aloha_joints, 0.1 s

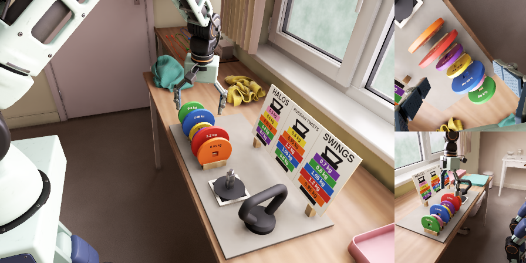R joints -23 45 19 90 -11 41 -22, 479 364 942, 2 13 -99, -92 40 4, 123. Torso joints 427. Base. Camera 251 -375 1421, 23 77 -59, 96 -28 2
[-0.410, 0.794, 0.325, 1.565, -0.197, 0.724, -0.386, 0.89, 0.427, 0.000, 0.000, 0.000]

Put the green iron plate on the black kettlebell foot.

[-0.457, 0.899, 0.364, 1.413, -0.236, 0.758, -0.480, 0.89, 0.427, 0.000, 0.000, 0.000]
